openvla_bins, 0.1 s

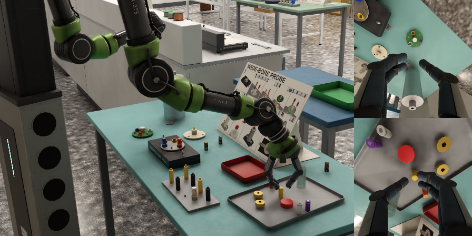R 314 193 1461, 5 94 34, -99 0 15, 18, tips 0 -18 145, 12 17 147, -12 18 147. L -136 -150 1944, 5 94 34, -80 -17 58, 25, tips 0 22 146, 12 -20 147, -12 -20 147. Base. Camera 1511, -5 -94 -34

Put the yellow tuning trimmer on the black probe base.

128 130 129 128 128 128 35 128 129 128 128 126 128 128 126 128 128 128 128 128 128 128 50 128 128 128 128 128 128 128 128 128 128 128 128
